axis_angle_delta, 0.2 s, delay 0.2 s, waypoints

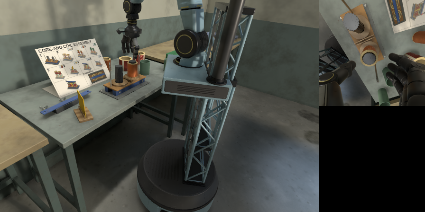R 421 -256 1010, 1 -2 -100, 59 -80 3, 89, tips 0 -57 176, 30 54 178, 0 56 178, -30 55 178. Base. Camera 137 994 1394, 4 -85 -53, -99 -10 8

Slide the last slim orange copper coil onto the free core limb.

position: 7.1 -5.5 1.5; rotation: 0.51 0.86 -0.02 0.3; gripper: 9.0; thumb: 0.0 0.0 -0.1; index: 0.0 0.0 0.0; middle: 0.0 0.0 0.0; ring: 0.0 0.0 0.0
base: 0.0 0.0 -0.1
